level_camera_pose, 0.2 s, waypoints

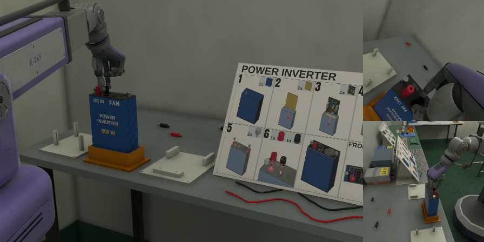R -218 313 1359, 0 100 0, 28 0 96, 2, tips 17 34 122, 15 67 123, 7 35 80, -9 31 74, -17 31 64. Base. Camera 535, -1 29 96, 100 2 0
R445578590500600500528500596002t500500500i500500500m500500500r500500500l500500500 B500500500

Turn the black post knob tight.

R445578590500600500528500596000t488502500i510498501
